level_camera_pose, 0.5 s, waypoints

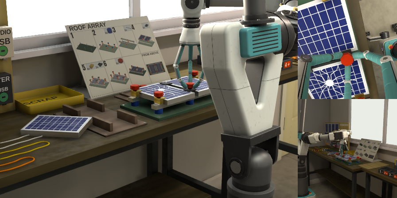R 143 453 1687, 0 100 0, -6 0 -100, 24, tips 0 -19 199, 15 10 199, -16 10 199. Base. Camera 525, 0 29 96, 100 0 0
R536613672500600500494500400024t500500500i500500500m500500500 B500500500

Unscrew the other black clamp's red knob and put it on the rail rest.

R536613672500600500594500466009t500522492i478483489m525485490
